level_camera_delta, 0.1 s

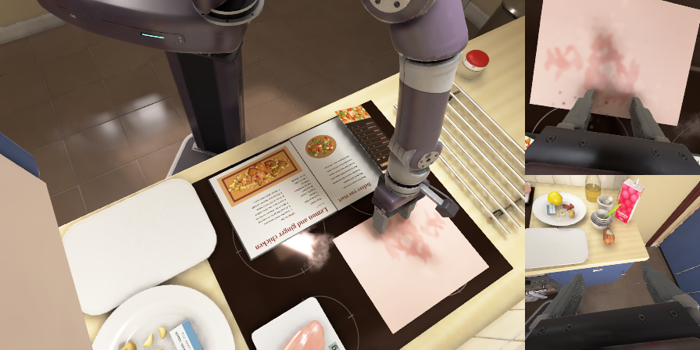R -533 397 307, 8 67 -74, -87 -32 -38, 94. L 302 656 197, 16 95 -28, -88 0 -48, 60. Camera 1600, 2 91 42, 100 -2 0

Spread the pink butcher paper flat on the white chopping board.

R500500500 L500505499
